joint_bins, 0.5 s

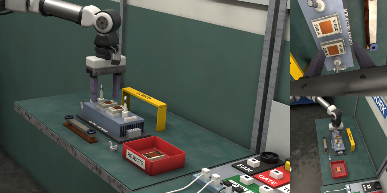R joints -49 102 96 101 79 82 35, 753 -13 873, 0 0 -100, -100 -8 0, 62. Torso joints 591. Camera 132 -1244 1310, 50 81 -30, 86 -51 5

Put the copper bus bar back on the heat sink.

115 131 130 185 135 116 85 144 128
